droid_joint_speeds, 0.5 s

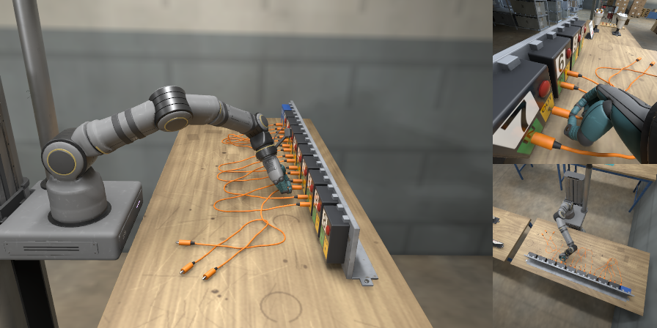R joints 2 61 48 72 96 -78 -5, 615 141 896, 59 12 -80, -13 -96 -24, 0, tips 14 29 90, 16 44 92, 6 37 56. Torso joints 539. Base. Camera 440 -879 1422, 4 92 -40, 100 -3 3

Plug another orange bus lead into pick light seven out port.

[-0.01, 0.03, -0.02, -0.05, -0.05, 0.08, -0.08, 0.99, 0.000, 0.002, 0.000, 0.000, 0.000, 0.000, 0.000, 0.000, 0.000, 0.000, 0.000, 0.000, 0.000]
